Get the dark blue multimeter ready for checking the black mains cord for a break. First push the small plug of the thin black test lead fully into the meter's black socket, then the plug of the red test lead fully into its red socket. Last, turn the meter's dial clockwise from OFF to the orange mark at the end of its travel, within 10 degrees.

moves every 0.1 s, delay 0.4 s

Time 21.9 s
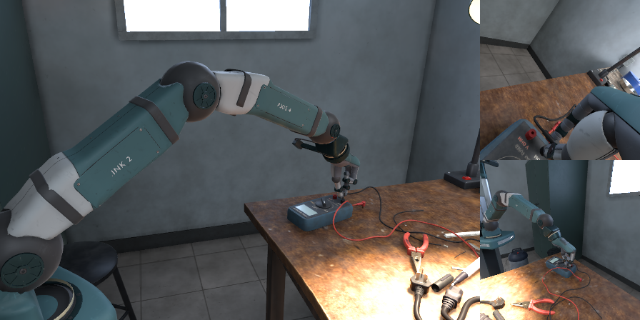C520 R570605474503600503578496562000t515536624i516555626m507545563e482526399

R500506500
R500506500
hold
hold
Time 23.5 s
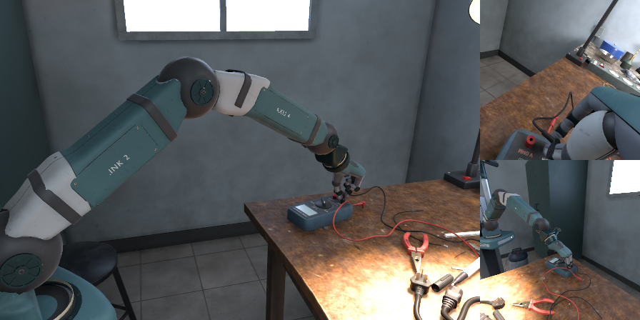C520 R571607473496596528595495531000t516537624i516555626m507545562e482524397

hold
R500502500t502514496i502486495
R500500500t501505499i501495499
Rt500499500i500501500
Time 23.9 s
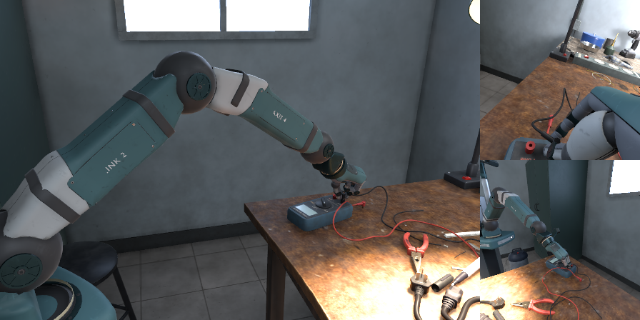C520 R570607473498590543599495515000t516537624i516555626m507545562e481522396

R499500500t500497500i500503500
R500495500500501502500t500495499i500505499
R500489499500502503500t499494500i499507499m500499505
R500486499500502503500t499497500m500499504
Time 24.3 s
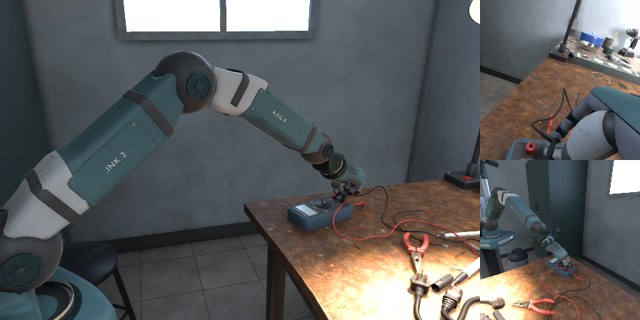C520 R570607473498590543599495515000t516537624i516555626m507545562e481522396

R500488500499501503500i499503500m500499508
R501493500m500500504
Ri500499500
Rm500500502
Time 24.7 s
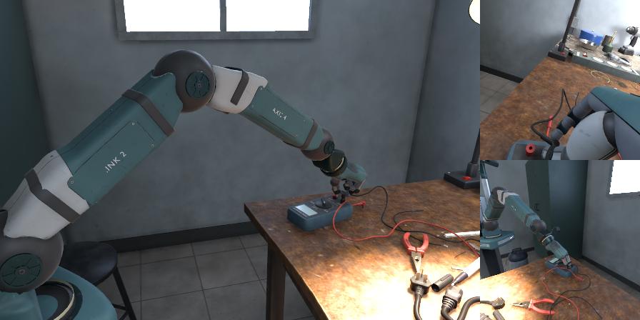C520 R570605473496590543599498513005t516532624i516560625m507544563e481521396

Rt500505500i500496500m500500505
Ri500496500
Ri500496500
Rt500504500i501495500
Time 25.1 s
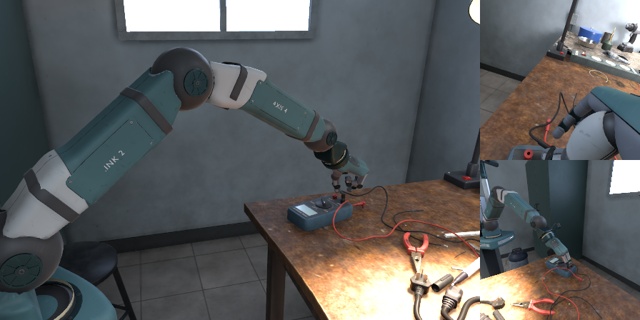C520 R570602473494590542599500512007t515531624i515563625m507543570e480520395

Rt500504500
Rt500504500i501495500
Rt500504500i500495500
Rt500504500i500495500
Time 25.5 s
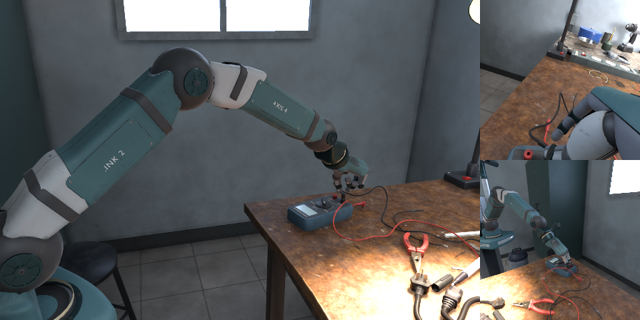C520 R570602473495590542599500512000t515536624i516559625m507543575e480520395

Rt500502499i500497499m500500499
R500503500t500507498i501493498m500500498
R500506500t501512496i502488496m500500497
R500507500t500506499i500497499m500500497
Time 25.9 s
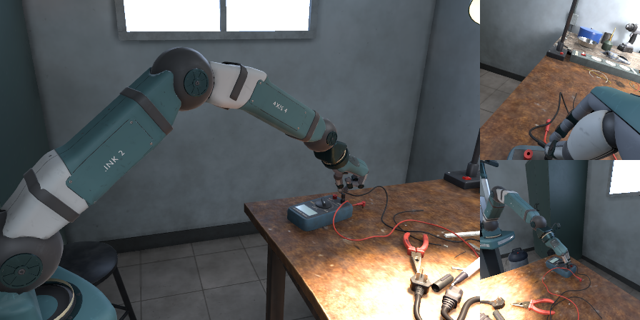C520 R570602473495590542599500512000t515540625i516554626m507543575e480520395

R500507500t500505499i500498499m500500497
R499508499t501510498i501493498
R499511499t501511497m500500498
R499513499m500500498
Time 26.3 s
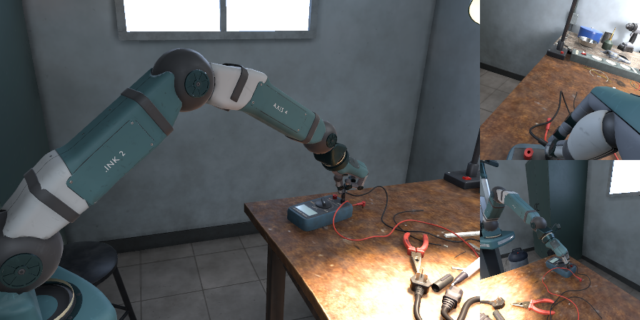C520 R570603473495590542599500512000t515540625i517550625m507544572e480521396

R499516499
R499517499m500500498
R499519498
hold
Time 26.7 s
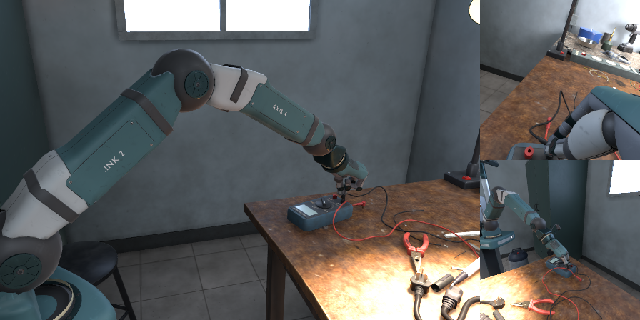C520 R570604473495590543599499512000t516541625i517551625m507544569e481521396

hold
hold
R499503499498498500500
R500491499496496498500t500508498i501494498
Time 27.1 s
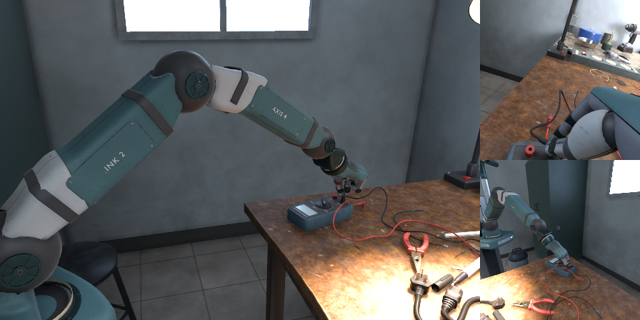C520 R570605473496590544599499512000t516541625i517551625m507544567e481521396

R503486500495493495500t500502499i500498499
R507486499494491493500t500494500i499505500m500500503
R516496497492490492500t500491500i499509500m500500505
R526503496490490492500m500500505
R530508496489489492500t500496499m500500502
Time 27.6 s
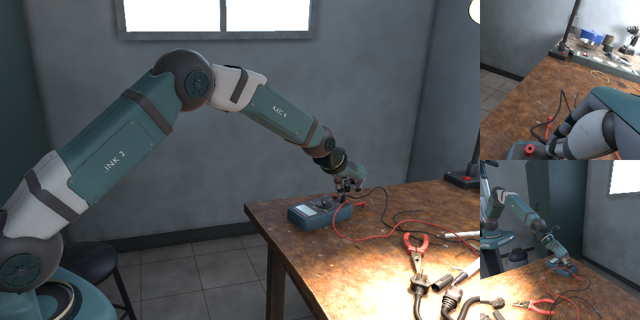C520 R570604473496591541599498515000t515541625i517551626m507544567e480521395

R528510496488488491500m499500502
R522514497489488491500
R516518499490488491500m500500502
R510520502490488491500m500500501
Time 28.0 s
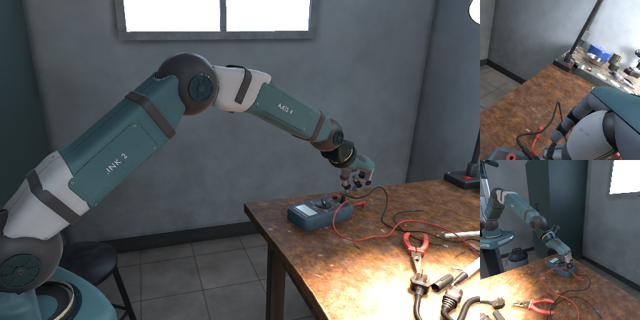C520 R577601471501595530595489529002t515534625i516559626m507543572e483523396

R506520504490487491500
R505516506490487491500
R505512507490487491500
R504508509491488492500
